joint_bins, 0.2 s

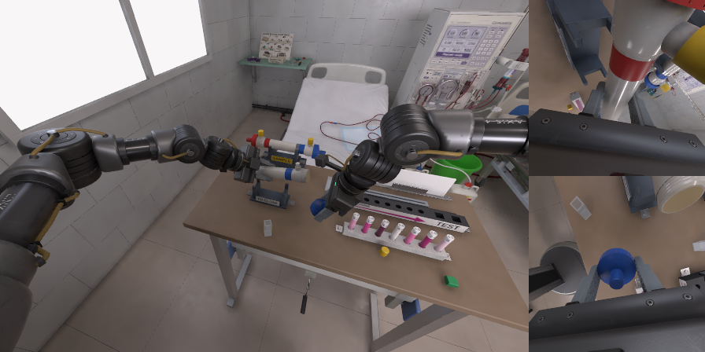R joints 106 28 -106 112 -57 2 -81, 523 -100 131, 16 32 -94, 96 -26 7, 55. L joints 87 33 -99 90 -26 2 35, 664 62 125, 38 -71 -59, 78 -10 62, 37. Torso joints 755. Base. Camera 134 11 579, 74 10 -66, 13 -99 0

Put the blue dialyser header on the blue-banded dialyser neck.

131 143 135 128 145 130 73 114 127 125 134 108 123 169 134 2 128 128 128 128
